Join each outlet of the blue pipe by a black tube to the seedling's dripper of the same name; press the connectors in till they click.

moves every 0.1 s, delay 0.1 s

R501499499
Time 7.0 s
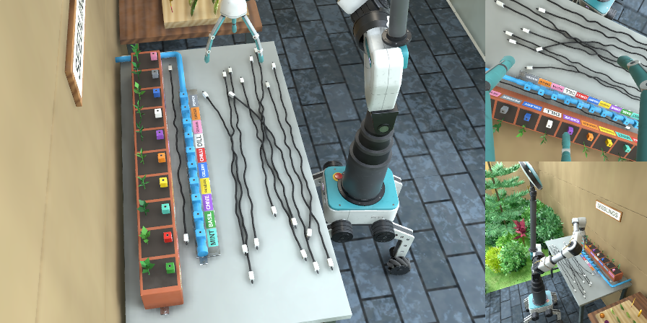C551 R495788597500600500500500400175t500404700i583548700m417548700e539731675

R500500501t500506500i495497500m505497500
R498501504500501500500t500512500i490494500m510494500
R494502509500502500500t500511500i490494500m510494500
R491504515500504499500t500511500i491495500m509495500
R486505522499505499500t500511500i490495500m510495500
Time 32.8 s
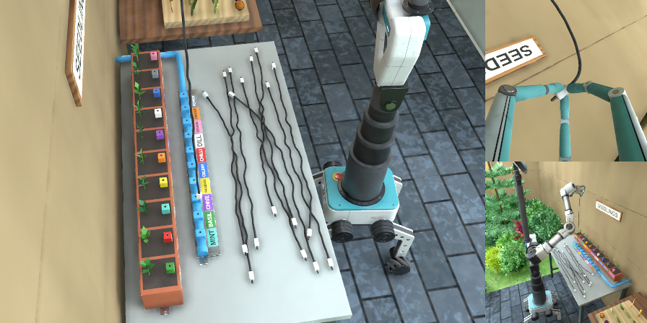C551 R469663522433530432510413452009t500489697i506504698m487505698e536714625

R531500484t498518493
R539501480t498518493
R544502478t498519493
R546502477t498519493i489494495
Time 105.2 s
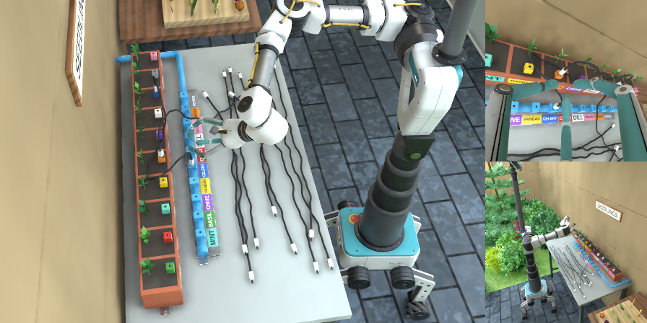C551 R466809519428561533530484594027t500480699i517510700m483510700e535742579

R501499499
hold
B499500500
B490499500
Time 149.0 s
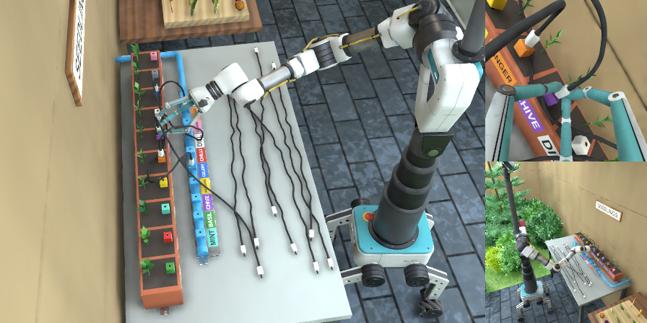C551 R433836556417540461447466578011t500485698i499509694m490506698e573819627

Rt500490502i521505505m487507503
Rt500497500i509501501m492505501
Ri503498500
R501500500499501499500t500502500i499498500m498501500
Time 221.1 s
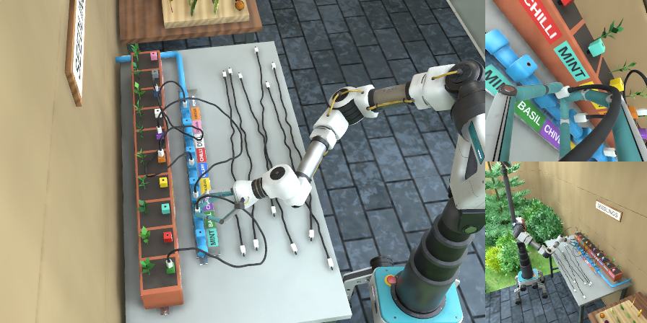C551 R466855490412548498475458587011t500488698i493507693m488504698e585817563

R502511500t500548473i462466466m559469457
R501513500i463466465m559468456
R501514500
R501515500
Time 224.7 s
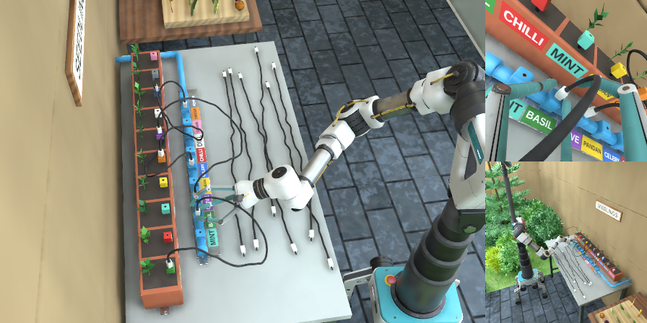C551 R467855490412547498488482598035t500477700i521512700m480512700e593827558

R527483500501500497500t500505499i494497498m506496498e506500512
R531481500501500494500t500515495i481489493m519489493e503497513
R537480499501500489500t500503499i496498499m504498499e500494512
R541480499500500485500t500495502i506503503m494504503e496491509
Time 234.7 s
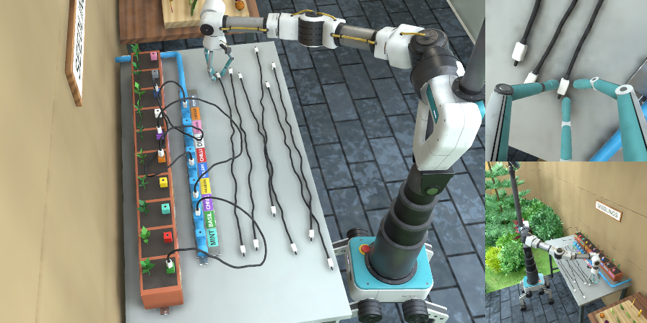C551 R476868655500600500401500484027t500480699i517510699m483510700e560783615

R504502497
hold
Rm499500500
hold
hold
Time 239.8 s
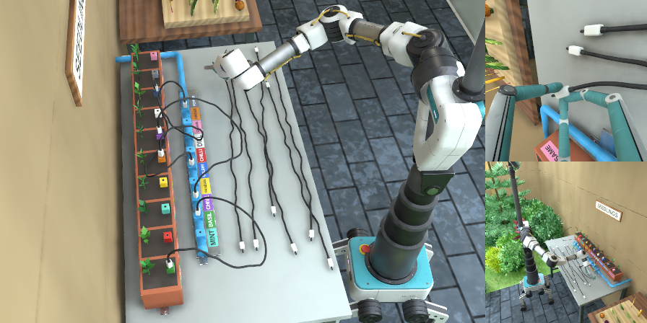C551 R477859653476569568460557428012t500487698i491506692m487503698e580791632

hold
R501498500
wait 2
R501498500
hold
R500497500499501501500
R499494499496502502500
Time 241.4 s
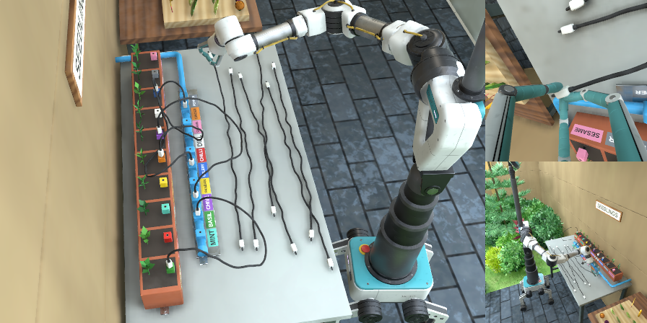C551 R471846654474583549435523428012t500487698i491506692m487503698e581785635

R489467502478516514500
R489467502478515514500
R489468502478515514500
R490469502478516515500
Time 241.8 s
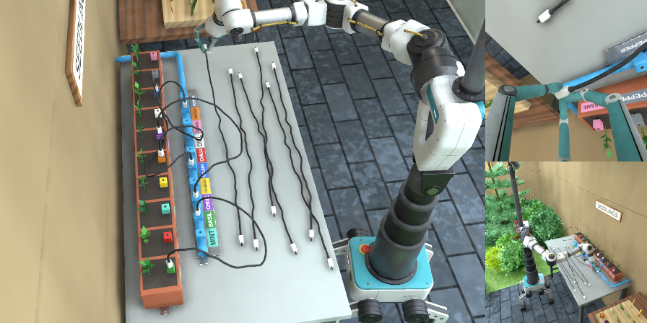C551 R466834654466590529419488442012t500487698i491506692m487503698e582782636

R490469502478516515500e505492506
R490469502478516514500e506493505
R490469501478515514500e506494505
R489471501478516514500e506497504
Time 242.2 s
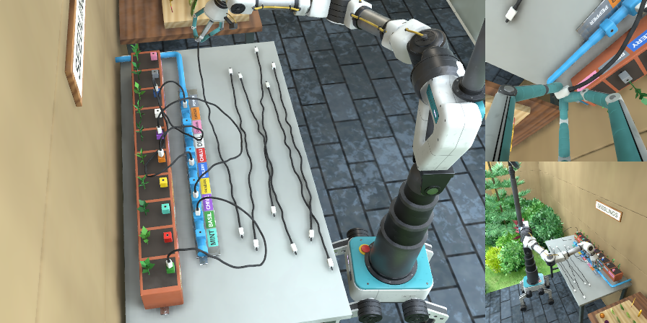C551 R461824653455588512414461466012t500487698i491506692m487503698e584779639

R487475501478516515500
R483481501478516515500
R479488501478515514500
R475494500478515514500
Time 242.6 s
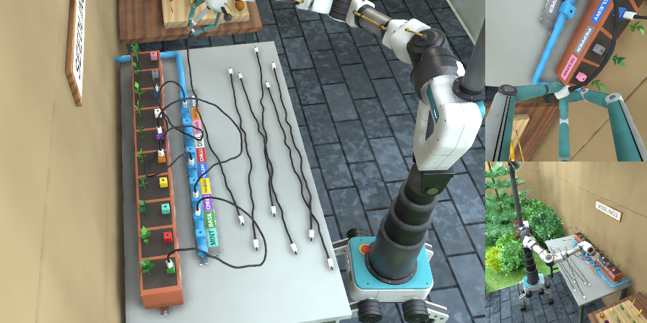C551 R455815653441581499419441496012t500487698i491506692m487503698e586779640

R472498500478516514500
R471500499478516515500
R471500500479516515500
R471501499479516515500
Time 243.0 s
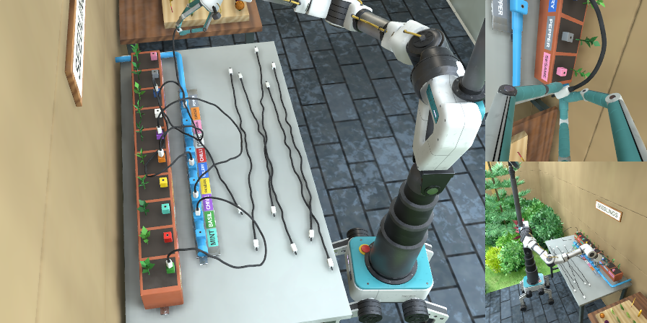C551 R443814653428568492432432528012t500487698i491506692m487503698e585782638

R471501499478516514500
R471502498478516514500
R472504498479515514500
R474508498481515513500
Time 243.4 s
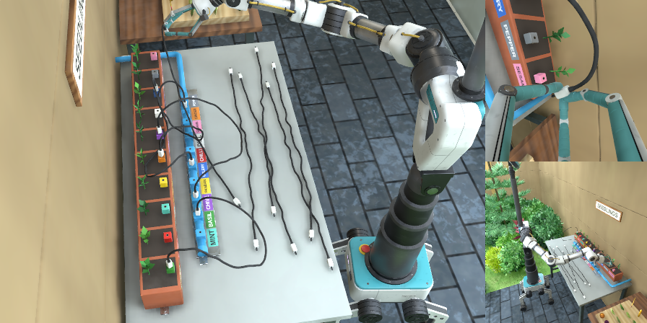C551 R432814653416553490452434558012t500487698i491506692m487503698e581788634

R477514498482513512500
R480520497484512511500
R484523498487510510500
R487525497489509508500
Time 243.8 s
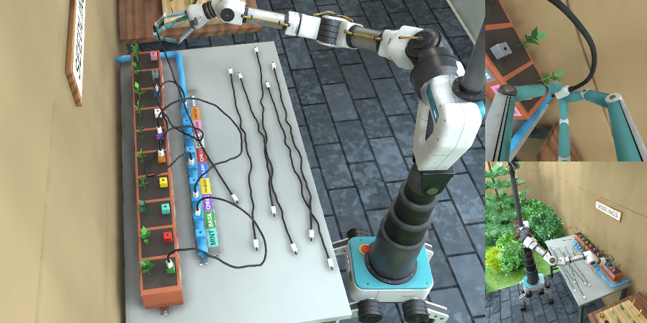C551 R422819653408539494471443577012t500487698i491506692m487503698e577796628

R491520498492507506500
R494515497494505504500
R498508498
R500502498m542479477
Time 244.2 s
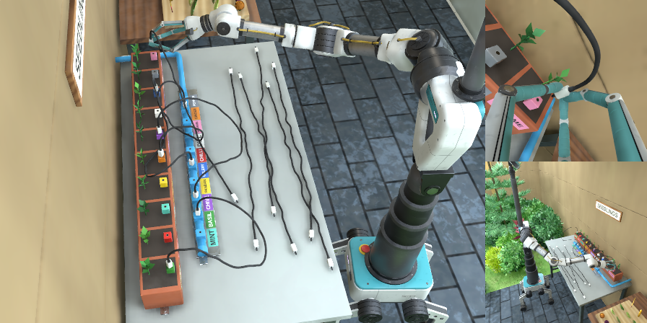C551 R419825653405532498481449584012t500487698i491506692m487503698e575801622

R502499498500501500500
hold
hold
R502498498
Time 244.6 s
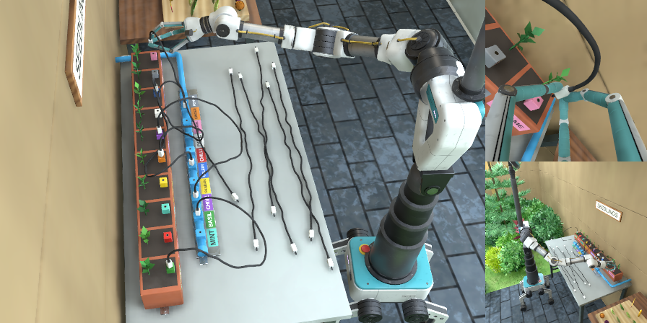C551 R418826653405532499482450585012t500487698i491506692m487503698e574802621

hold
hold
hold
hold
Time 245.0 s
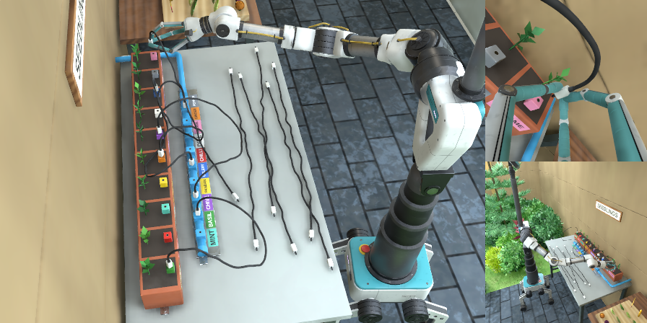C551 R418826653405532499482450585012t500487698i491506692m487503698e574802621

hold
R504505497498500501500e501498502
R506512496497500502500e502502501
R506516497
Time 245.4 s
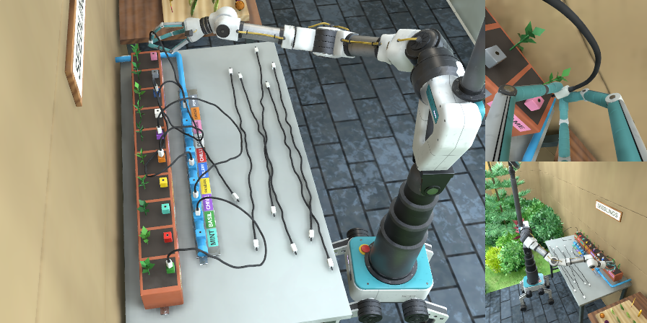C551 R418827653405531498483451585012t500487698i491506692m487503698e574802621

R505513497
R503509497
R503506497
R502505497
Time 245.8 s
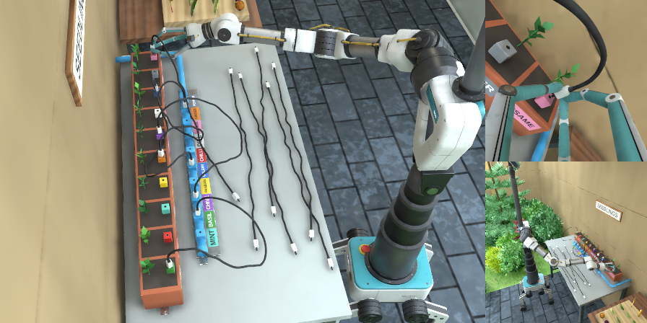C551 R419832653405530498483452586012t500487698i491506692m487503698e575803621

R503505497
R502505497
R503506498
R502505498500500499500
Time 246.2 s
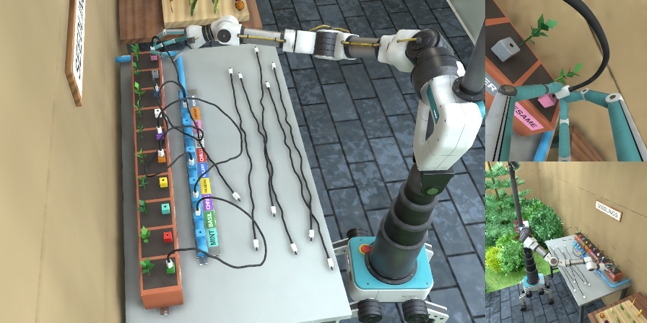C551 R419834653404530498483452586011t500488698i492507692m487503698e575804620

Rm541477477
hold
hold
R503506498
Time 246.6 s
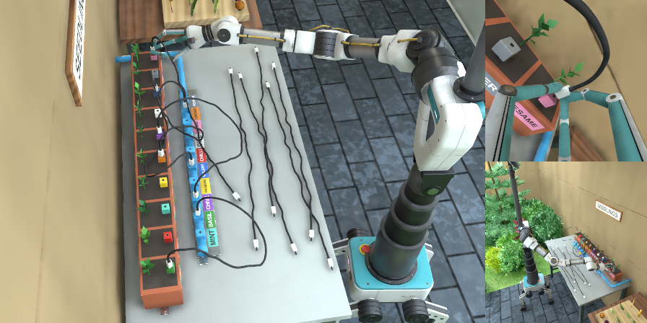C551 R419834653405530498483452586011t500488698i492507693m487504698e574804620

R503507498
R503508498
hold
hold
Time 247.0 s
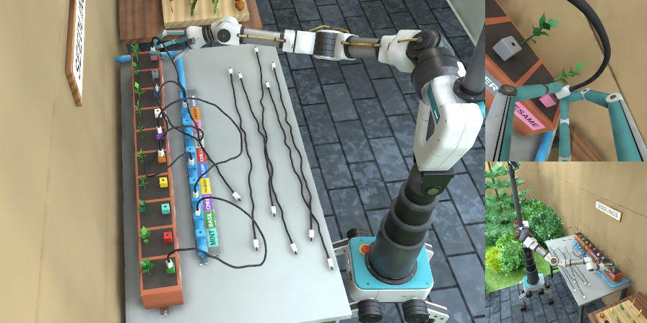C551 R419835653404530498483452586011t500488698i492507693m487504698e574804620

hold
R502508498500500500500t500546476i467469471m554468462
R503511498t500548473i464468467m557467457
R503513498500500500500t500548473i464467467m558467457
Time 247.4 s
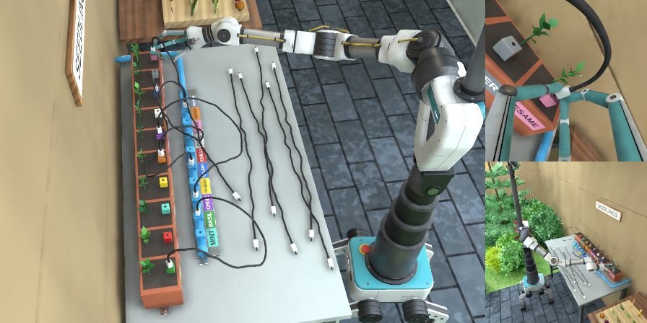C551 R419835653404529498484452586011t500489697i491507692m487504698e574804620

R503515498
R502517498
R502518498
R502518498t500548473m560469456
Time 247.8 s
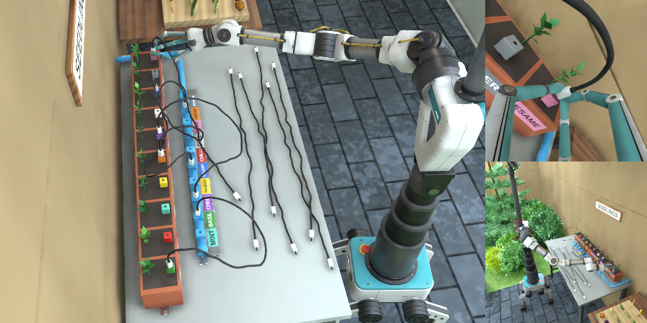C551 R419836653404527498484452586011t500489697i491508692m487504698e574804619

hold
hold
hold
R502505499t500543478i469468472m555470463
R500498500t500540480i472470476m552472467
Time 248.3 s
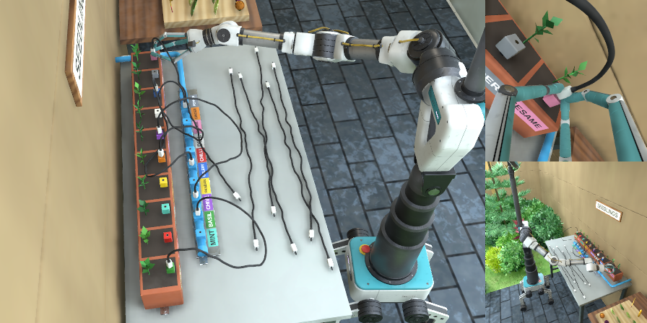C551 R419837652404527498485452586011t500490696i491508692m488505698e573804618

R500495500t500538482i474472478m549474470
R501494499t500537483i476473480m548476472
R501494499t500536483i478475481m547477473
Rt500536484i479476483m546479475
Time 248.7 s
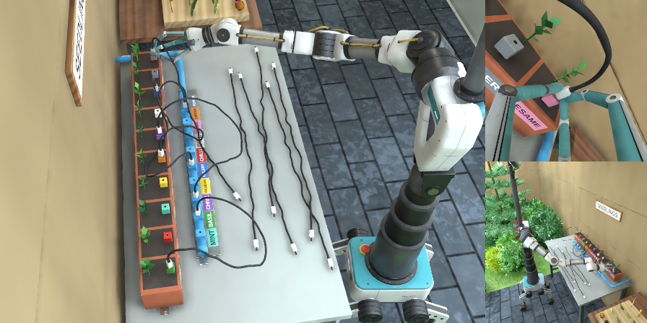C551 R419836653404529498483452586012t500489697i491507692m487504698e573804619

Rt500535484i480476483m545479475
Ri480476484m545480476
hold
Rt500534484i481477484m544481476
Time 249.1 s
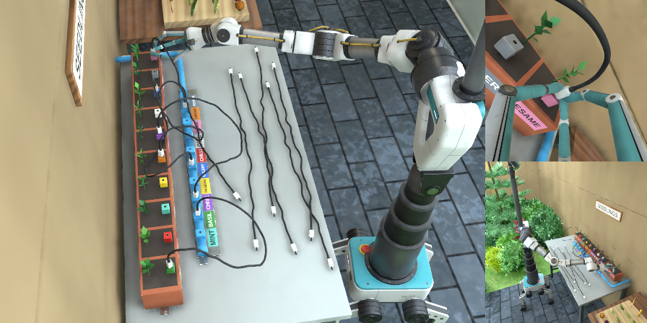C551 R419836653405530498483452586012t500488698i491507692m487503698e574804620

Rt500525490i485485490m532486486
Rt500507498i496495498m510496497
Rt500499500i501500500m500500501
Rt500499500i501500500m500501500
Rt500499499i502501500m500501499
Rt500499499i503501500m499501499
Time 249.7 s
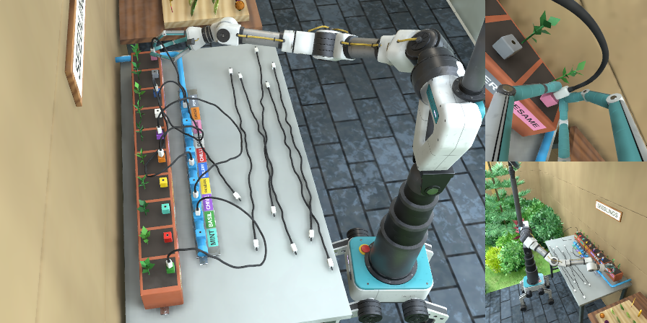C551 R419836653404529498483452586016t500485698i491508692m484504699e574804620

Rt500494500i511503502m496504500
Rt500491501i520506505m496505501
Rt500493502i524507507m497505501
Rt500498501i523505505
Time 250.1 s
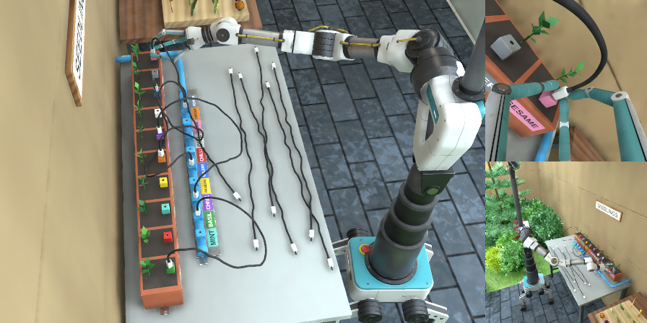C551 R418835653404529498484452586024t500478698i502513695m481508699e574804620

R503498497499500500500i510498502m500502500
R503498498492502500500t500501500i502496500
R504497499485505500500i498496500
R504497499479507500500
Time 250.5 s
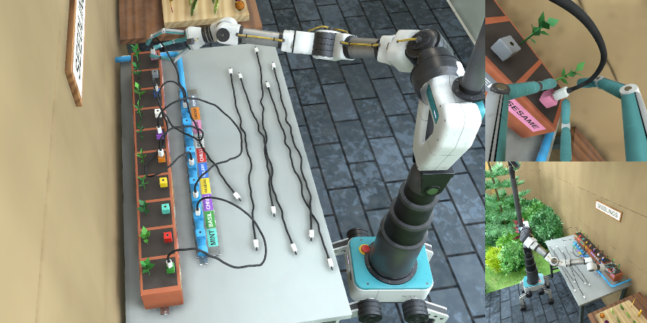C551 R418835653404529498484455588036t500476699i522513699m480511699e574804619

R504497498479506500500
R507495498486504500500
R511493498
R518490499
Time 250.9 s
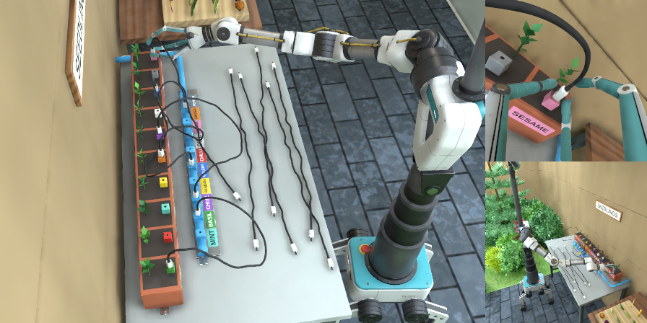C551 R419835653404529497490476597034t500476699i520512699m480511699e574805619

R524486498t500503500i497499500m503499500e526507518
R529481498500500499500t500504499i494497498m506497498
R532477497500500497500t500515495i480489493m520489493
R534470498500500495500t500503499i497498499m503498499
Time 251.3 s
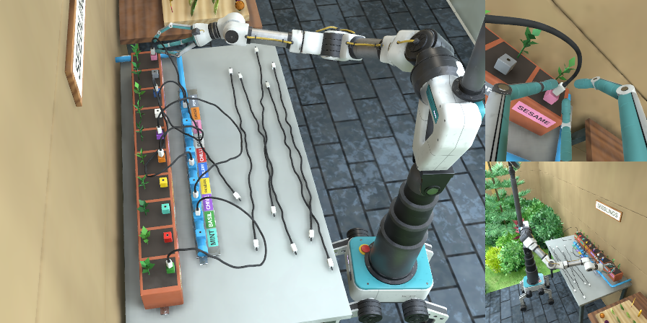C551 R426831654404529498491478597028t500479699i517510699m483510699e583808625

R536465498500500494500t500511497i487492496m513492496
R537459499500500493500t500493503i510506504m489506504
R538456499500500492500m490506504
R537451499500500491500
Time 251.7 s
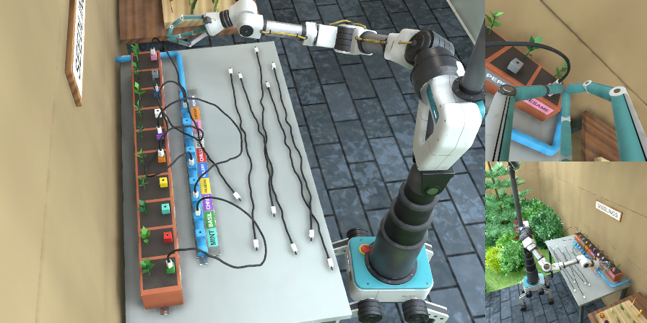C551 R438820654407536498490478597005t500489696i507504696m493503696e595807633

R537448500500499491500t500498501e522464527
R536447500500499491500
R534449501500499492500
R527459500500500493500
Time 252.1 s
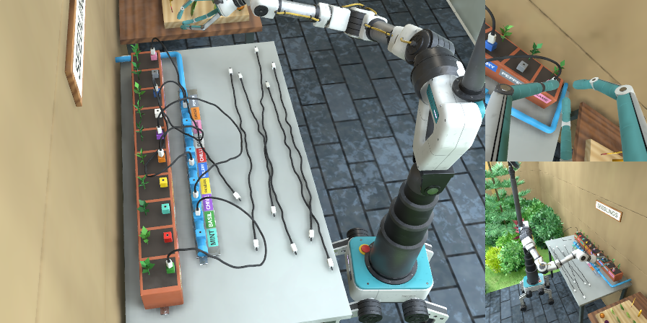C551 R451804654411546498488479597026t500480700i517510699m483510700e603796643

R518471500500500495500
R510484499
hold
hold
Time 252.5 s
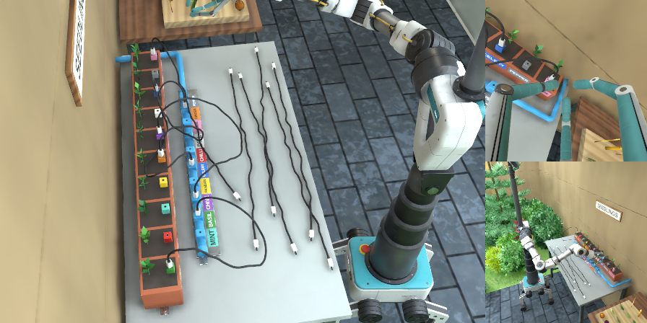C551 R458793655414551498486480597026t500480700i517510699m483510700e606788646

hold
hold
R501498499501499500500
R499498499503499501500
R496498499506499502500
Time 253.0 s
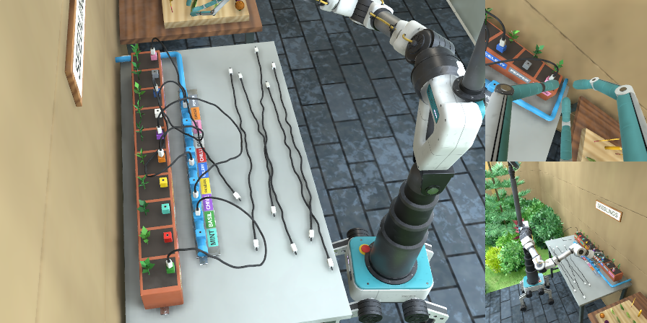C551 R459792655414552498486480597026t500480700i517510699m483510700e607788647

R493497498509498504500e498501499
R490496498514497506500e498502499
R487495496518495508500e499502499
R484494492523493510500e497504498
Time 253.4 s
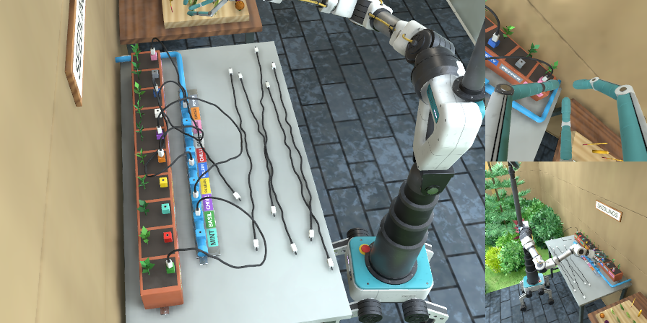C551 R455791655412547502484467593026t500480700i517510699m483510700e606788646

R481492487527491511500e497503498
R480491479532488513500e496505497
R480490469536486514500e496505497
R481492456540482515500e496506497
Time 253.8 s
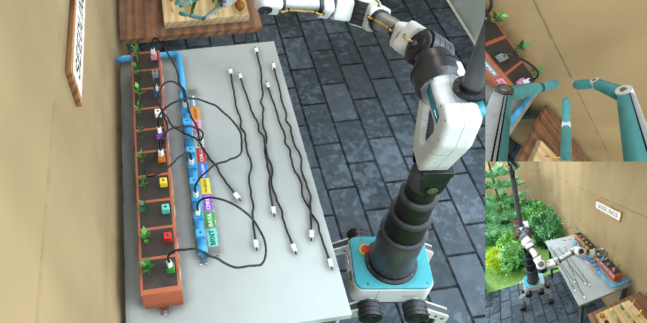C551 R448788651406533505481436574026t500480700i517510699m483510700e605789646

R484494442543479516500e496505497
R488500426546475518500e496507496
R496507409549471519500e496507496
R505518392550466519500
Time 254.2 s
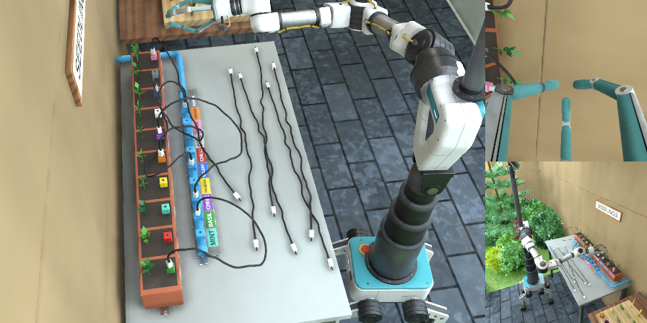C551 R442785629401514492484405525027t500480700i517510699m483510700e603791644

R518528378550462520500
R533537365549457521500
R551544354546452523500e488506493
R570547348542447523500e483506490
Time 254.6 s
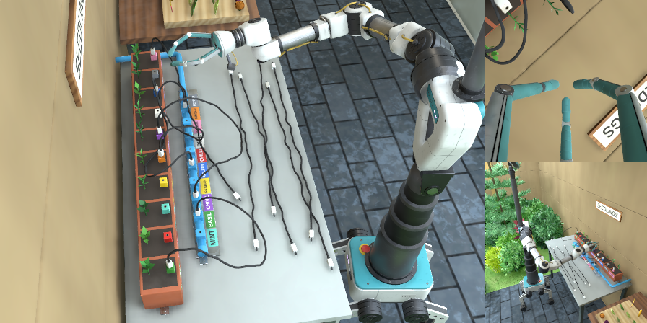C551 R449795583412507453512408464027t500480700i517510699m483510700e601794642

R588546345538443523500
R603538347534440523500
R612527358530439522500e457497478
R613518378527442520500
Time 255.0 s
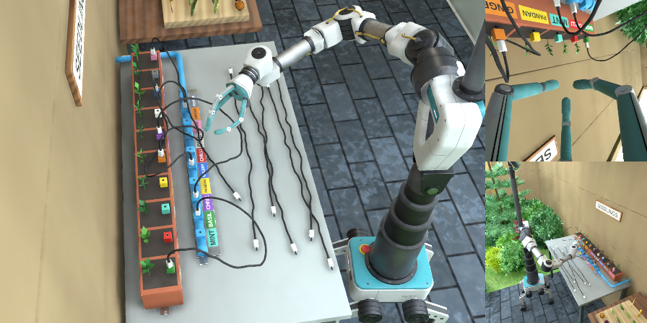C551 R484811526456518412566440455027t500480700i517510699m483510700e593795638

R606514404526446518500
R596515430527452517500
R584520453528457517500
R571525473530461517500
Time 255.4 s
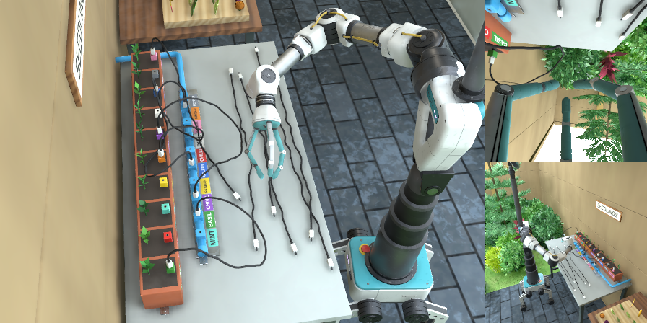C551 R524819494508544410594468492027t500480700i517510699m483510700e576791629

R557529491531465517500
R543530505532470518500
R529529515532474518500
R516525522531478518500
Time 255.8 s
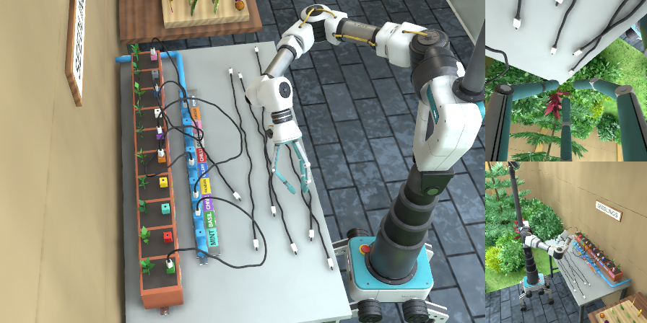C551 R544832493526576440596486524027t500480700i517510699m483510700e562780619

R506520526529481518500
R498515528526485517500
R493510528523487516500
R490506526521490514500e489472486
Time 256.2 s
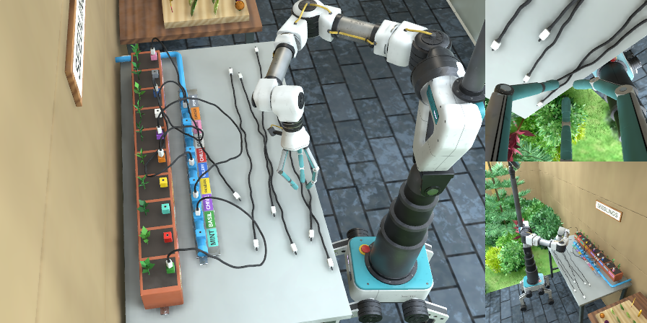C551 R546840505517595475591495542027t500480700i517510699m483510700e553769610

R489502522518492513500e491474487
R490500517514494510500e493479488
R492499513510496508500
R495499508507498505500
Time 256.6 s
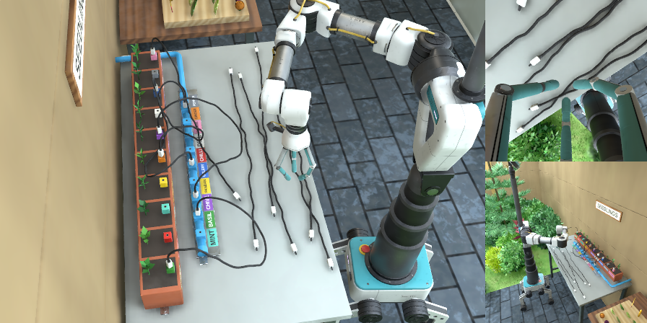C551 R541842514504600496587499550027t500480700i517510699m483510700e550760605

R498499504
hold
hold
hold
R497505498
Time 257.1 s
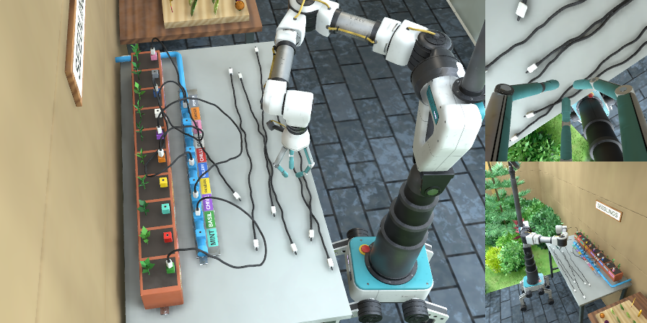C551 R539842516500600500586500551027t500480700i517510699m483510700e549757603

R492511497
R483520496
R475525495
R465524494
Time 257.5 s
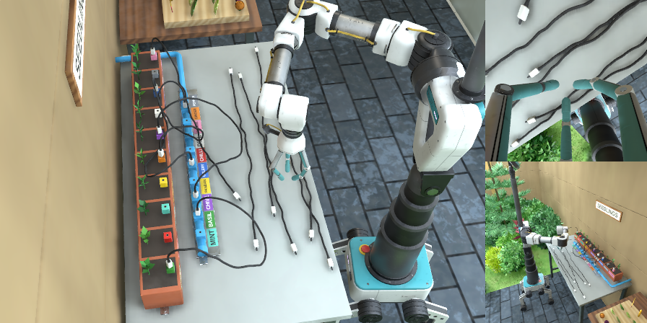C551 R536845516500600500586500551027t500480700i517510699m483510700e548759602

R458518493
R453511493
R451506492
R451504492
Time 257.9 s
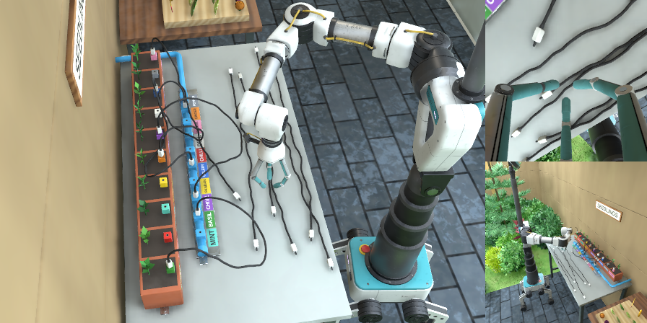C551 R520853513501600500586499551027t500480700i517510699m483510700e546764597

R454504492
R463503494
R474501495
R486500498
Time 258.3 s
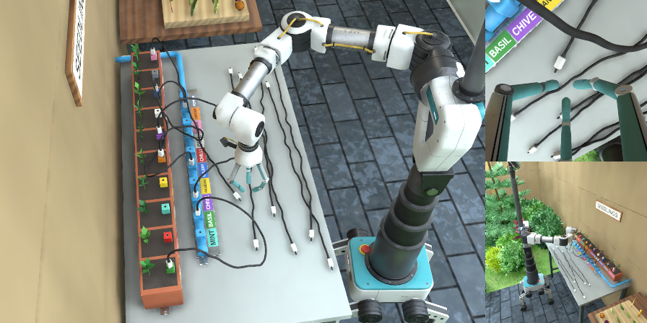C551 R505854511501600500586499551027t500480700i517510699m483510700e543766590

R495499498
hold
hold
hold
R498506501500499500500
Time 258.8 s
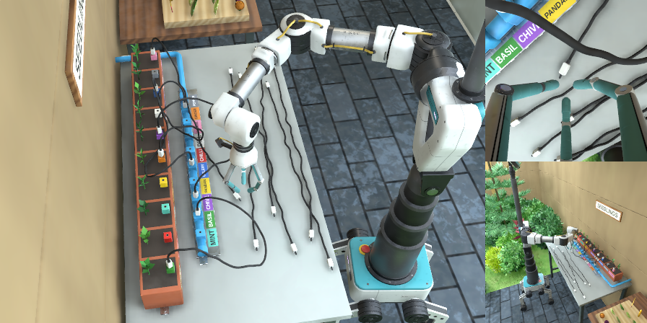C551 R502854511500600500586500551027t500480700i517510699m483510700e543766588

R495513503
R491523505500498500500
R489528505500497501500e500513496
R491529504e500512496
